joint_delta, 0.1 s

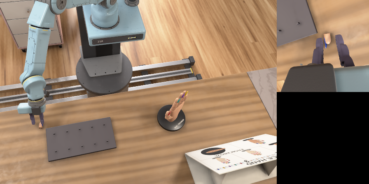R joints 46 54 12 84 19 20 -60, 629 -380 46, 52 -6 -85, -13 -99 -1, 25. Torso joints 498. Base. Camera 1141 -174 1129, -46 20 -87, 23 97 10

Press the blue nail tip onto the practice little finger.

R499500499500500500501500
